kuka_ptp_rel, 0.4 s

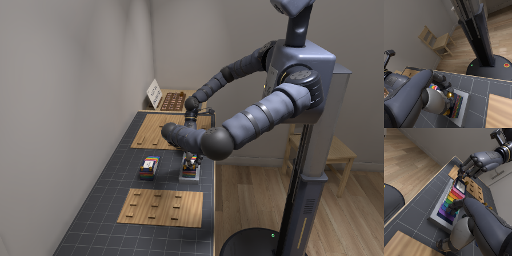R joints 46 48 -76 100 86 -46 -49, 424 -122 53, 1 2 -100, 4 100 2, 68, tips 15 5 124, 24 88 125, 6 89 125, -10 41 66, -22 39 59. L joints 69 32 -97 89 -69 67 91, 415 75 94, 1 0 -100, 72 70 1, 8, tips 15 -36 124, 24 -59 124, 7 -59 125, -10 -43 56, -22 -42 51. Torso joints 876. Base. Camera 389 1066 802, 3 -88 -47, -100 -3 0

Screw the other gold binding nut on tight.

R: GRIP(69.6)
L: PTP_REL {A1 2.84, A2 -13.14, A3 -3.86, A4 -10.15, A5 -3.06, A6 21.54, A7 -32.09}
L: GRIP(0.0)
